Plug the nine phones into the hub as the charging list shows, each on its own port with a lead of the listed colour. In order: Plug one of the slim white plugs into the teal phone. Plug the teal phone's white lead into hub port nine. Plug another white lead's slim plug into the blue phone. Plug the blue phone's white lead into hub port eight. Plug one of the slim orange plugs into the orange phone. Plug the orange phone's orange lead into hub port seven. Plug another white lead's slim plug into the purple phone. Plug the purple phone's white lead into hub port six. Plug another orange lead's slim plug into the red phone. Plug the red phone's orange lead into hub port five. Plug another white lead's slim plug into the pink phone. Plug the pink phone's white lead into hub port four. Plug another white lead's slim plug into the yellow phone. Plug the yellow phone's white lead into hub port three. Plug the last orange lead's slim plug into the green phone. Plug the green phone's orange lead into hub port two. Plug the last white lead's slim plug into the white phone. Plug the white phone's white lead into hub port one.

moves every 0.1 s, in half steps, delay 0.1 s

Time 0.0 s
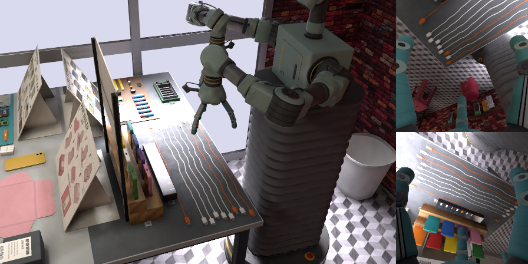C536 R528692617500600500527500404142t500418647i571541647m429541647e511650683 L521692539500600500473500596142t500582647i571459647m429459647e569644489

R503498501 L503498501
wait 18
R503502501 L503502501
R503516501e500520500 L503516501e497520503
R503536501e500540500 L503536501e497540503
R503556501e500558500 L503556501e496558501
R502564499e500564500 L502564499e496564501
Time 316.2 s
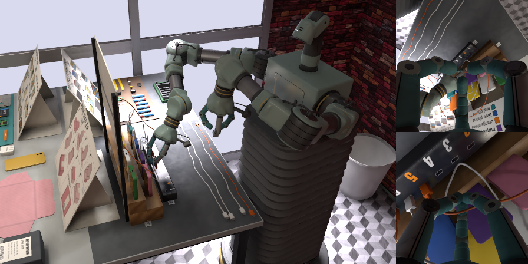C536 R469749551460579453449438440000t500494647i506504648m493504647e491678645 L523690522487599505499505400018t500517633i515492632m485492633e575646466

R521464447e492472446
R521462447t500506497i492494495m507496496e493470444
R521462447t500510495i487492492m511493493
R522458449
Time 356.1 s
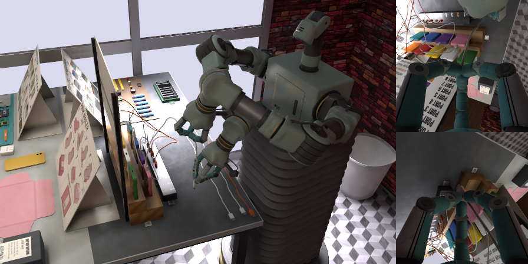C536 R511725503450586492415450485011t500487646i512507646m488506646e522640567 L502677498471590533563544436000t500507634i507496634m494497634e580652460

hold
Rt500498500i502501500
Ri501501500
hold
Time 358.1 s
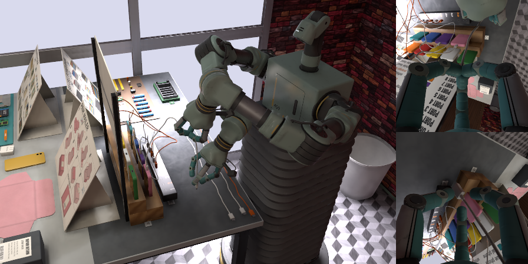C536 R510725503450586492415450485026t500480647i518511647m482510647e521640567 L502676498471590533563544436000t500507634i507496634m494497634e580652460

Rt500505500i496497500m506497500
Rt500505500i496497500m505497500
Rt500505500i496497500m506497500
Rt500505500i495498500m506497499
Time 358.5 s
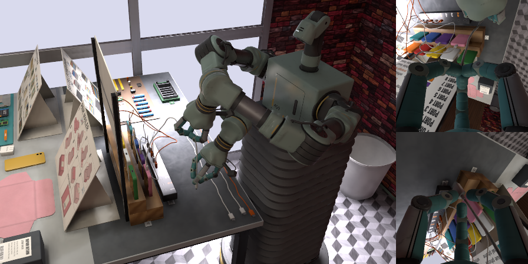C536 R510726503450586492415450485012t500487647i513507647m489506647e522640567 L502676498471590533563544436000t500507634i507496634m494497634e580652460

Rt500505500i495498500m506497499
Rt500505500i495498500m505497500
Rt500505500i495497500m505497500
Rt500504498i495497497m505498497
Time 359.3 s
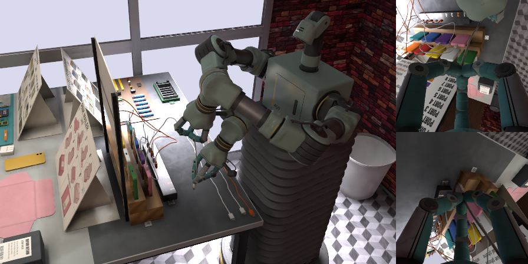C536 R510725503450586492415450485002t500493647i510505648m493503647e522640567 L502677498471590533563544436000t500507634i507496634m494497634e580652460

R501496502496500499500t500508496i488493493m512494493 L499500509
R501496502491500497500i487493493 L496504516
R501494502481500493500m513493493 L492514530
R501492502472500490500t500508496 L488522541
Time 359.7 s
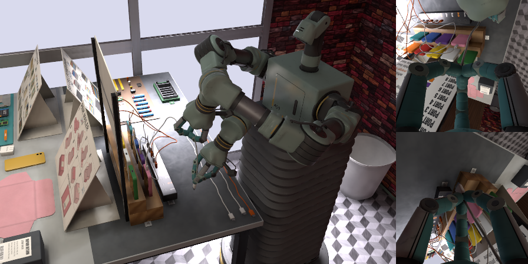C536 R510725502452587488414450487001t500494646i510505648m493503647e520640569 L501677500471590533563544436000t500507634i507496634m494497634e579653460

R503490501460500485500 L486528548
R503488501453500483500 L484528551i492504494m508504494
R502488499446500481500 L488524543t500502499i499500499m500500499
R504488499444500480500 L492516534t500518505i514491505m485491505
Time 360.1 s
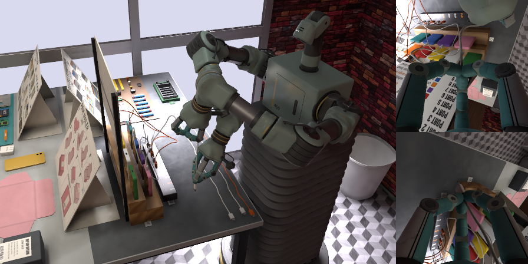C536 R510724502457586471411455497000t500494646i510505648m494503648e514640575 L499682506471590533563544436000t500507634i507496634m494497634e577655461

R504488499448498480500 Lt500529508i525485507m474484507
R504490501455498484500 Lt500524506i525485507m474485507
R504492499467500487500 Lt500515502i516491503m483490503
R503494501477500493500 Lt500506500
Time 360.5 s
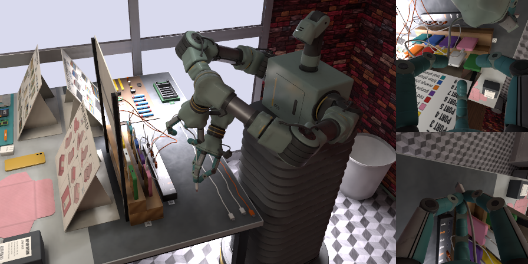C536 R510723500466578447407465508000t500494646i510505648m494503648e503647589 L498683509471590533563544436055t500535641i531482641m469482641e575656462

R503496501486500496500
Lt500501499
R499500509497498499500 L504492501498500501500t500502500
R493502519502498499500 L508484498494502502500
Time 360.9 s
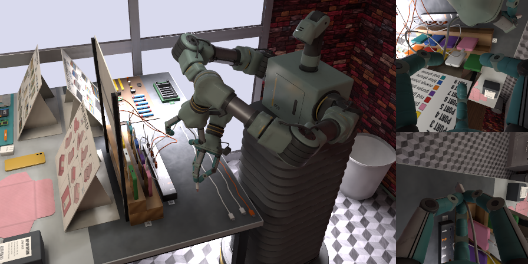C536 R511722500468575442406468510000t500494646i510505648m494503648e501649591 L498683509471590533563544436061t500538640i533481641m466480641e575656462

R482508537506494500500 L510472493491506505500
R473512554510492499500 L514464490487508506500
R461520577515488500500 L515456487485510507500
R452524594518486499500 L517452486485510507500
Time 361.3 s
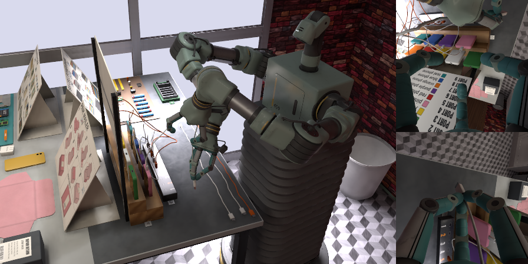C536 R508724506470577444406468506000t500494646i510505648m494503648e499649596 L499680507470591530560542433062t500539641i534481641m466480641e576654462

R445528607521484500500 L516450485485510505500
R442528612523482499500 L516452485485510505500
R441530613523482499500 L518452484485510505500
R439532613523482499500 L518452484485512507500
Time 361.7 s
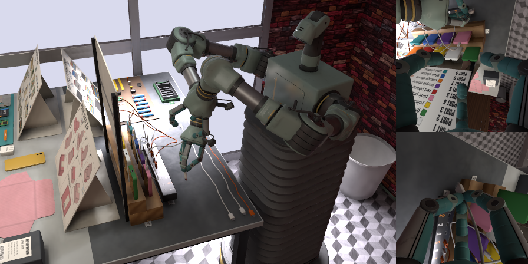C536 R499729522475583451405468494000t500494646i510505648m494503648e495650610 L502672504469592524555538426062t500539641i534481641m466480641e578647463

R437536607525486501500e494502575 L518452484485512507500
R433538600531488505500e498498549 L518452484485510507500
R428544591541492510500e498506520 L518452484485510507500
R425548584548496514500e494518495 L518454484485510507500
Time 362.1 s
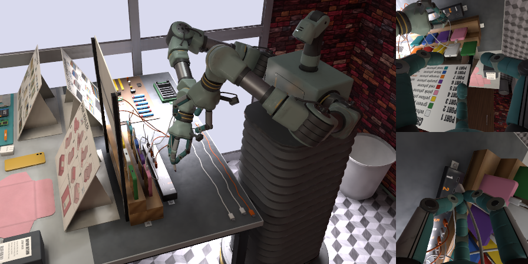C536 R487736541477590464407468481000t500494646i510505648m494503648e493650625 L504664501466592518549533419062t500539641i534481641m466480641e582640464

R430550572548498514500e489538485 L516460485487508504500
R439550561545500516500e489540476 L513470488489506504500
R455550543533500511500 L508480493
R470550530523500507500
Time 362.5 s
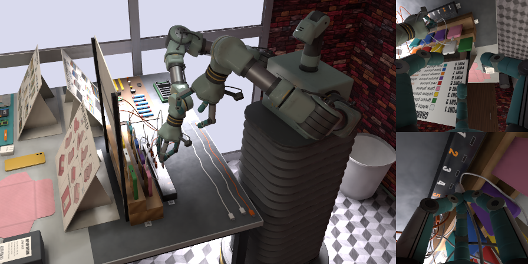C536 R476745552470594486410467472000t500494646i510505648m494503648e492656622 L506659499465593513545529415062t500539641i534481641m466480641e584636465

R483544518
R493534511
R499520504
R503510501501500502500
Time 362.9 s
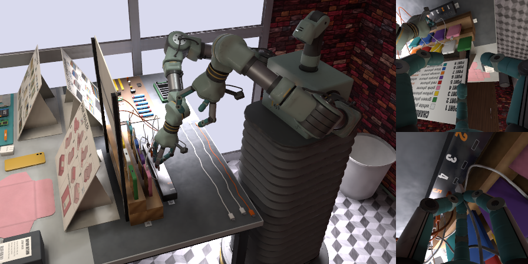C536 R473751554469595491410468470000t500494646i510505648m494503648e491660620 L506659499465593513544529415062t500539641i534481641m466480641e585635465

hold
hold
hold
hold
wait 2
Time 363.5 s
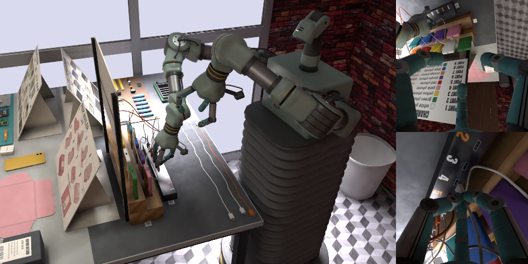C536 R473752554468594491410467470000t500494646i510505648m494503648e491660620 L506659499465593513544529415062t500539641i534481641m466480641e585635466

R502496499 L504498499
hold
hold
R502498499
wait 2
R503500501
R501502502e495520506
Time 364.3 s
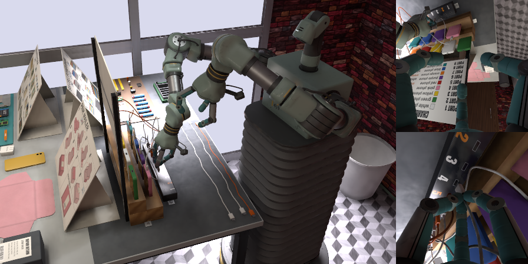C536 R473752554468594491410467470000t500494646i510505648m494503648e491660620 L506659498465593513544529415062t500539641i534481641m466480641e585635465

R501506502e494526508
R501508504e494532506
R501510504e495526504
R501510502
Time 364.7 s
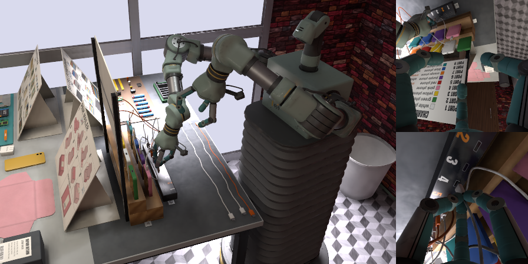C536 R473753554468594491410467470000t500494646i510505648m494503648e490663621 L506659498465593513544529415062t500539641i533481641m466480641e585635465

R501508502
R501506502
R501506502 L503498501
hold
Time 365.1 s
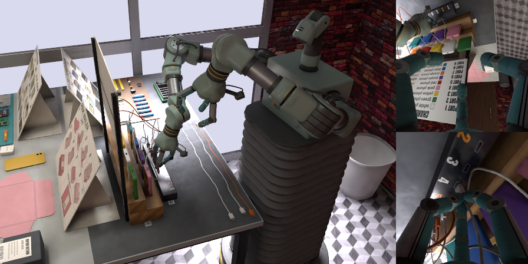C536 R473754554468594491411467470000t500494646i510506648m494503648e490665621 L506659498465593513544529415062t500539641i534481641m466480641e585635465

hold
R505510503
R507518502
R508522504
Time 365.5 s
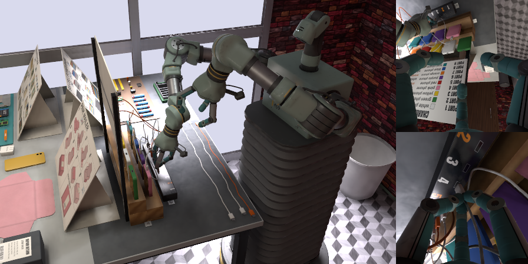C536 R473754554468594491411467470000t500495646i510506648m494503648e490665621 L506659498465593513544529415062t500539641i534481641m466480641e585635465

R509526503
R510528505
R508528504
hold
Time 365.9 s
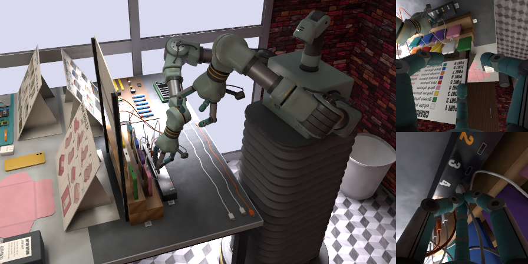C536 R474756554467594491411466470000t500496645i510506648m494504648e490666621 L506659498465593513544529415062t500539641i534481641m466480641e585635465

hold
R506522505
hold
hold
R506516505t500503498i489492493m510493493 L503504503500502500500t500496496i493504492m508504492
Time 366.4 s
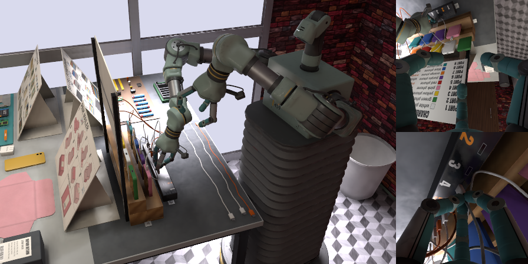C536 R474756554466594490411465470000t500497645i510507648m494505648e490667621 L507659498465593513544529415062t500539641i533481641m466480641e584636465

R506510505t500494500i497497496m501499496 L509512508499504498500t500488492i490506492m511506492
R506506505t500484501i507503498m490505498 L521528514499506496500i491505493m510506493
R506500505t500481502i510504499m487507500 L532544522496508495500i492505497m508505497
R506496505t500485502i512504501m485507501 L547564531494512494500i490506499m510506499
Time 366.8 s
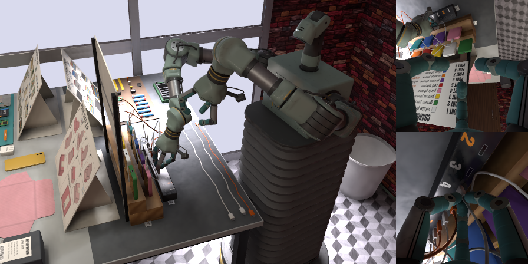C536 R474757554468594491411466470015t500483646i512509645m488508645e489667621 L508663500467593513543527414038t500527633i523487633m477487633e585637464

R505490503t500493501i511504502m488506501 L559582541493516492500t500498499i495503500m504503500
R510484505t500498500i504502500m491504500 L565600549493520490500t500495499i496502500m504502500
R517478507i500501500m494502500 L566612557493522490500t500493500i497502500m503502500
R531468511i498499500 L562622565492522488500t500495500
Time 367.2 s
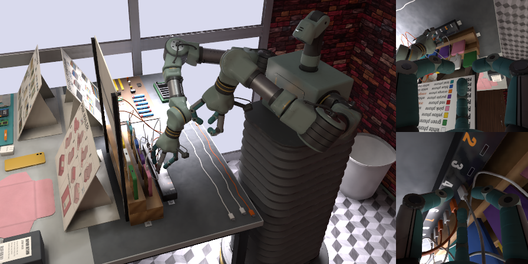C536 R475756554468594491410467470034t500477647i522512647m477514646e490666621 L516675506471595512537522410027t500524632i517490633m483490633e587642460

R542456514t500494500i504502500m493503500 L554624573491522486500t500496500i498501500m502501500
R550442520t500486500i511507500m486507499 L544626581491524486500t500500499
R549432525500496500500t500480500i517510500m479511499 L535626587491524486500t500498499i496502498m504502498
R538422528501490497500t500485500m486508499 L524626591491524486500t500498500i499500500m501500500
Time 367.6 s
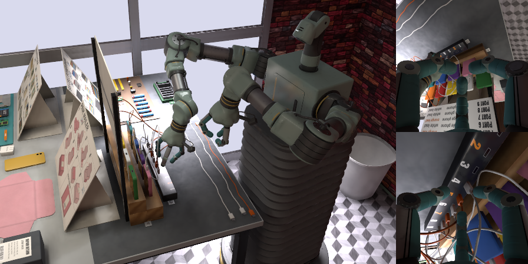C536 R481749557468594491411467470051t500467647i527516647m468518646e490661623 L524695517479597510526516405020t500520632i515491633m485492632e583651458

R524418530501484497500m496502501 L514624594492524488500t500498500i498501499m502501499
R513416534503482495500m503499501 L505622597490524488500t500498501i502499501m498499501
R507418537501480496500m504498501 L501622598490522488500
R503418545503480495500 L502622600490522488500
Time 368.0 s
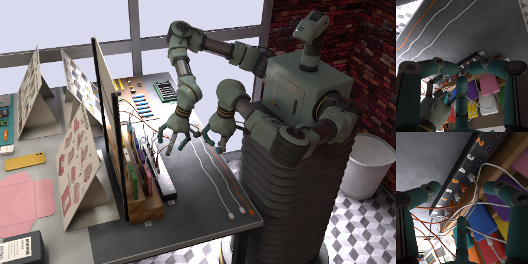C536 R484737561470595489413468463073t500456647i538522647m460523646e493652630 L527715531488599507515509402017t500517633i514492632m486492632e570660465

R499418552503478495500 L500620601492522488500
R497418559503476495500 L499620599492522488500
R496418562503476495500m501500500 L498620595492522488500
R496418562501476496500 L496620581493520490500
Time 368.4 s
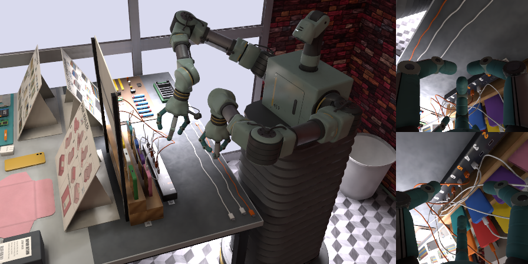C536 R484724570474596486417471452072t500456647i538522647m461522647e497647643 L526735547496600503503503400018t500517633i515491633m485491632e557671478

R495416558503476497500 L492618563494516494500
R494412550503476497500 L488606537497510497500
R496408541503476495500 L486590517
R497410530503478495500 L487566504
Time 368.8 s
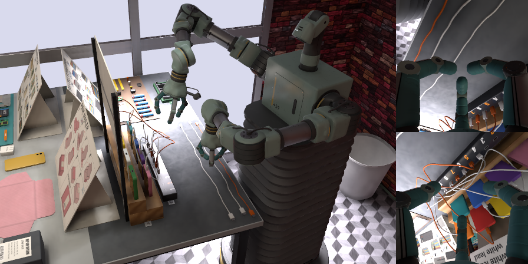C536 R483711579478596484424473441072t500456647i538522647m462522647e502644656 L524754557500600500495500400018t500517633i515491633m485491633e549682491

R498418521503480495500 L491544499
R498434515501484497500 L496524499
R499452509501488497500
R501472504
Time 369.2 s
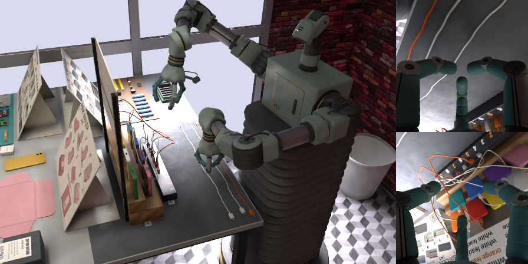C536 R482699583482597483430475433072t500456647i538522647m462522647e506641662 L523761557500600500494500400018t500517633i515491633m485491633e549688493

hold
hold
R504496499
hold
hold
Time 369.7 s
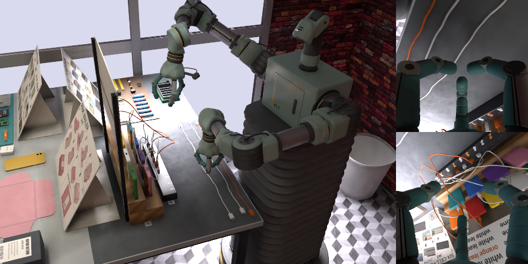C536 R482697583483597483431476432072t500456647i538522647m462522647e506640662 L523761557500600500495500400018t500517633i515491633m485491633e549689493

hold
hold
L503496497
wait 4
L502504499500502500500
L504514499500504500500
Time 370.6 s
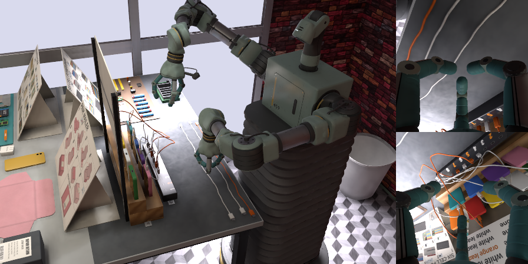C536 R482697583483597483431476432072t500456647i538522647m462522647e506640662 L523761557500600500494500400018t500517633i515491633m485491633e549689493

L504530501500506500500
L504544501500508500500
L504550501500508500500
L504550499
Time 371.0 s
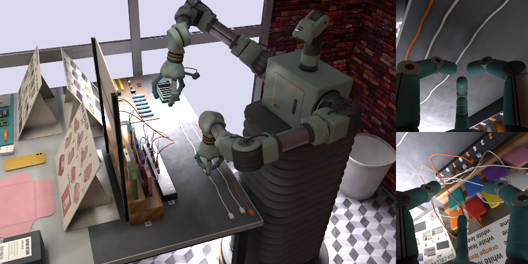C536 R482697583483597483431476432072t500456647i538522647m462522647e506640662 L523765557500600500492500400018t500517633i515491633m485491633e549691493

L504542501
L504532499
hold
L504508499
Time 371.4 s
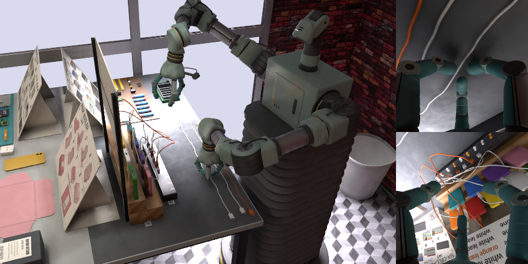C536 R482697583483597483431476432072t500456647i538522647m462522647e506640662 L523773557500600500489500401018t500517633i515491633m485491633e549696494

hold
hold
Lt500495500i496502500m504502500
hold
Lt500495500i496503500m504503500
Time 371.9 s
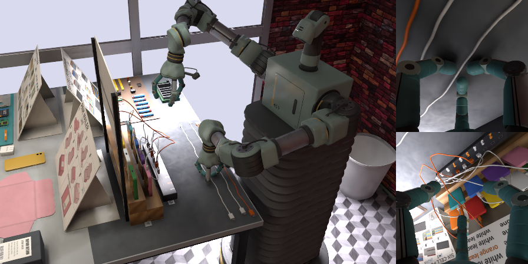C536 R482697583483597483431476432072t500456647i538522647m462522647e506640662 L523774557500600500489500401014t500514633i513492633m487492633e549697494

Lt500496500i496503500m504503500
Lt500496500i496502500m504502500
Lt500496500i496502500m504502500
Lt500495500i496502500m504502500
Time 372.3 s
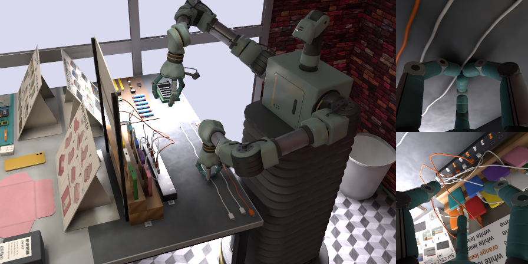C536 R482697583483597483431476432072t500456647i538522647m462522647e506640662 L523774557500600500489500401003t500509632i509495633m491495632e549697494

Lt500495500i496502500m504502500
Lt500497500i495503500m505503500
Lt500498499i498501499m502501499
Lt500495496i493504495m506504495
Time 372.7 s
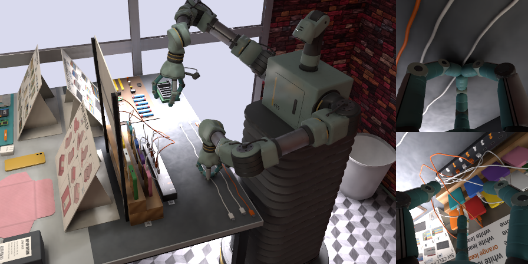C536 R482697583483597483431476432072t500456647i538522647m462522647e506640662 L523773557500600500489500401001t500507634i508495634m493495634e549697494

Lt500491493i489506491m510506491
Lt500489492i487508489m513508489
hold
hold
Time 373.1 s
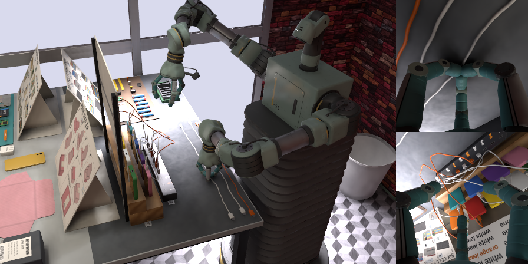C536 R482697583483597483431476432072t500456647i538522647m462522647e506640662 L523774557500600500489500401000t500507634i507496633m494495633e549697494

hold
L502492499
Rt500504500i496498500m504498500 L504482499
Rt500512500i490494500m510494500 L507464489501502504500
Rt500512500i490494500m510494500 L511444476502504506500
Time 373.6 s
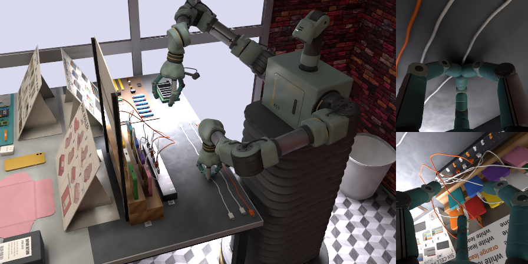C536 R482697583483597483431476432069t500458647i536521647m463521647e506640662 L523772557500600500489500401000t500507634i507496633m494495633e549696494

R504496499t500512500i489494500m510494500 L518422457503508510500
Rt500511500i489494500m511494500 L524404442504510511500
Rt500503499i496498499m504498499 L528388429502514514500
Rt500507498i492495497m508495497 L532378421503514516500
